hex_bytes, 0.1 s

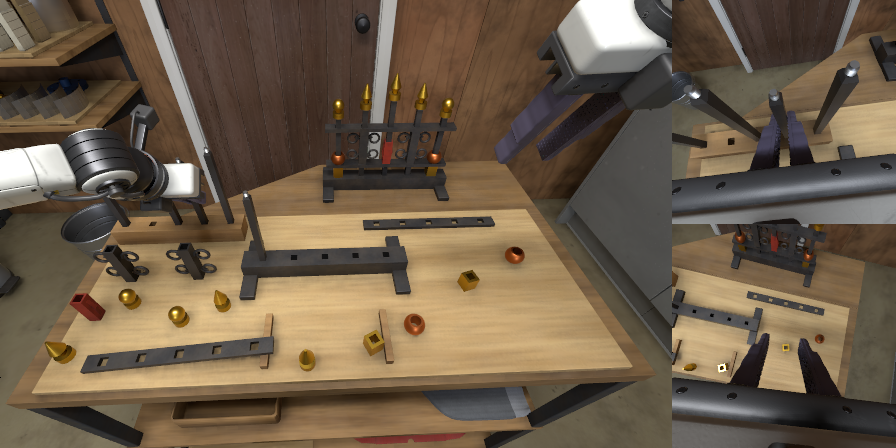R 230 204 324, -5 91 42, 99 0 12, 44. L -281 408 469, -3 77 64, 100 0 5, 12. Base. Head -3 46. Camera 528, 0 72 70, 100 0 0

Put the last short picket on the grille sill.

800800800800800800A7287280A770800800800FFF800800800800800
